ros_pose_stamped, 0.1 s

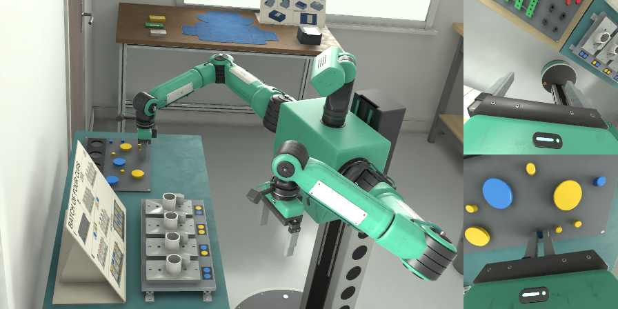R 457 -539 17, 0 0 -100, -33 -94 0, 11. L 474 379 337, 0 0 -100, 0 -100 0, 110. Camera 1174 1302 1228, -44 -74 -51, -89 45 12
right_pose: {position: {x: 0.4574, y: -0.5391, z: 0.0167}, orientation: {x: -0.986, y: 0.166, z: 0.002, w: 0.000}}
right_gripper: {position: 0.0109}
left_pose: {position: {x: 0.4741, y: 0.3790, z: 0.3368}, orientation: {x: -1.000, y: 0.000, z: 0.001, w: 0.001}}
left_gripper: {position: 0.1100}

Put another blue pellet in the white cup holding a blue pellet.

right_pose: {position: {x: 0.4575, y: -0.5391, z: 0.0167}, orientation: {x: -0.986, y: 0.166, z: 0.002, w: 0.000}}
right_gripper: {position: 0.0001}
left_pose: {position: {x: 0.4742, y: 0.3788, z: 0.3368}, orientation: {x: -1.000, y: 0.000, z: 0.000, w: 0.000}}
